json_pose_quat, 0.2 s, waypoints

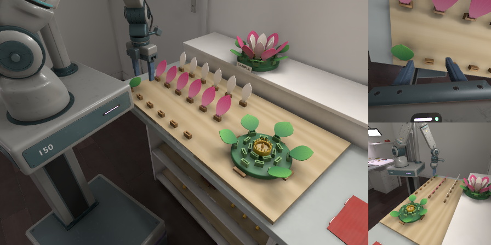R 52 380 104, 1 -5 -100, 100 3 1, 65. Base. Camera 689 -186 549, -48 61 -63, 79 61 -2
{"arm": {"position": [0.052, 0.380, 0.104], "rotation": [0.021, 0.696, 0.717, -0.013], "gripper": 0.065}, "base": [0.000, 0.000, 0.000]}

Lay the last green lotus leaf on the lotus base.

{"arm": {"position": [0.000, 0.390, 0.097], "rotation": [0.023, 0.770, 0.637, -0.018]}, "base": [-0.001, 0.000, 0.000]}
